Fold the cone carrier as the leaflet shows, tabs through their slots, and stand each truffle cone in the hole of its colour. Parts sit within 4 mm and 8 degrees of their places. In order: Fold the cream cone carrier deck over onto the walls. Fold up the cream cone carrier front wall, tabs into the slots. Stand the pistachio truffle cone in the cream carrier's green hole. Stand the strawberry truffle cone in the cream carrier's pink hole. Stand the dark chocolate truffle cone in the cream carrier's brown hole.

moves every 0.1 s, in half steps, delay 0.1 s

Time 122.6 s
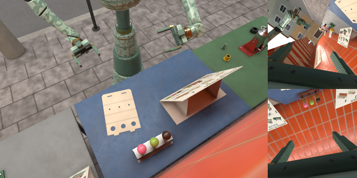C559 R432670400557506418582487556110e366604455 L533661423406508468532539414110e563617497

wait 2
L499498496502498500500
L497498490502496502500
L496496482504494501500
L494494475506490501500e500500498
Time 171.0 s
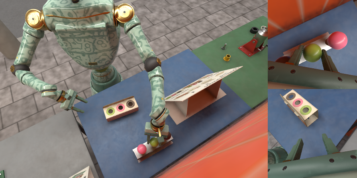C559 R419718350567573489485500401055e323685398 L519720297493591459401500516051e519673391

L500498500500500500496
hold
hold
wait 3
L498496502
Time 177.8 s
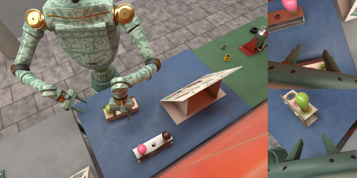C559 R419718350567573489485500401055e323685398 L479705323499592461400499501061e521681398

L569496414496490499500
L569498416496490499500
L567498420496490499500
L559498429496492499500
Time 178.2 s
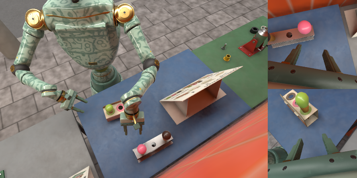C559 R419718350567573489485500401055e323685398 L496705302502591460400499493061e516674390

L545496445496494499500
L526496468
hold
hold
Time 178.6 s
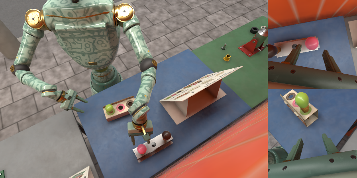C559 R419718350567573489485500401055e323685398 L502705294504591459400500491061e513670386

hold
L503522492
L505544481
L503552477
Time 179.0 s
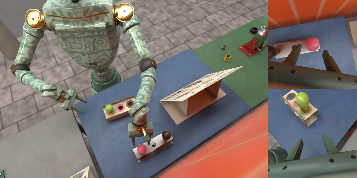C559 R419718350567573489485500401055e323685398 L503710292504591458400500490061e511670386

L501546480
L502536484
L500526486
L501514492
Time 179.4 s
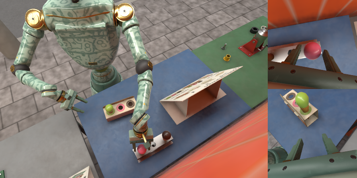C559 R419718350567573489485500401055e323685398 L503718289504591458400500490061e507669384

hold
hold
L500500502500498500490
hold
hold
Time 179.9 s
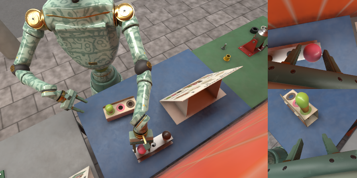C559 R419718350567573489485500401055e323685398 L503719288504591458401500490054e506669383

hold
L500498502500500500496
hold
hold
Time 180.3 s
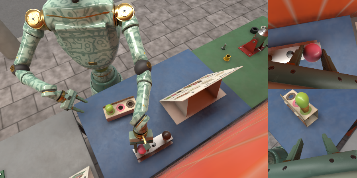C559 R419718350567573489485500401055e323685398 L503719288504591458401500490048e506669383

hold
L500498500500500500503
hold
L498498500500500500496
hold
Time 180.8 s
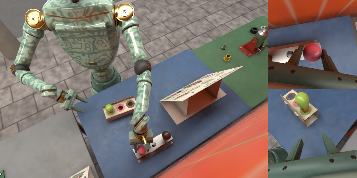C559 R419718350567573489485500401055e323685398 L503719288504591458401500490051e505668383

L500498502
hold
hold
hold
L500492500
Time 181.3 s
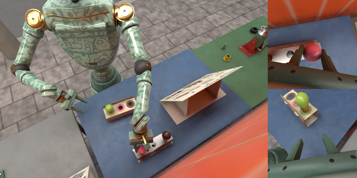C559 R419718350567573489485500401055e323685398 L503719288504591458401500490048e505669383

L500484500
L500470502
L500464502
L500474502
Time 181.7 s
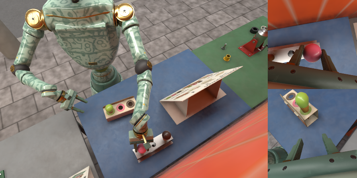C559 R419718350567573489485500401055e323685398 L503714288504591458401500490048e507667383

hold
hold
hold
L498472500
L498446502
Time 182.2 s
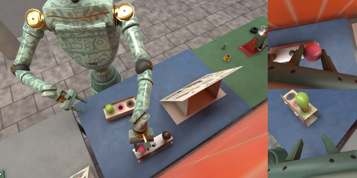C559 R419718350567573489485500401055e323685398 L503713288504591458401500490048e507667383

L497430508500504500500
L490428518500508500500
L478446544500516500500
L464472572500526500500
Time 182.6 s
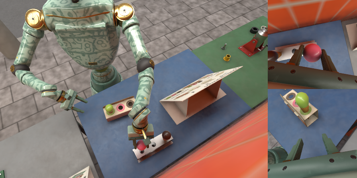C559 R419718350567573490485500401055e323685398 L501698291502591458400500494048e512666384

L458492587500534500500e553544549
L454502589502536500500
L452506590502534500500
L452504590502534502500
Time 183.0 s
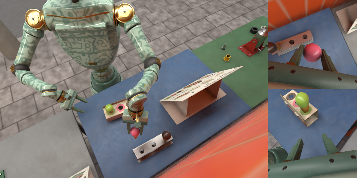C559 R419718350567573490485500401055e323685398 L493696307494590458401501515048e520673392

L454504589502536502500
L454504591502536500500
L452506592502534500500
L452506592502534502500
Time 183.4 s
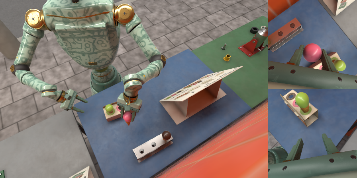C559 R419718350567573490485500401055e323685398 L482697328483590461410501543048e530678404

L454506589504532501500e521512531
L456508587502530500500
L462514574502520500500
L472518557502510502500
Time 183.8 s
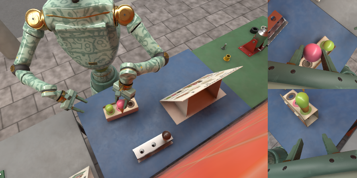C559 R419718350567573490485500401055e323685398 L473698347475590466421501561048e534681410

L484512531
L495504511
hold
hold
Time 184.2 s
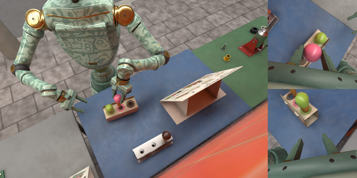C559 R419718350567573489485500401055e323685398 L470700352473591467423500563048e535682412

L500516500508500497500
L502536500513500494500
L500548500509500495500e484522504
L500554502504500497500
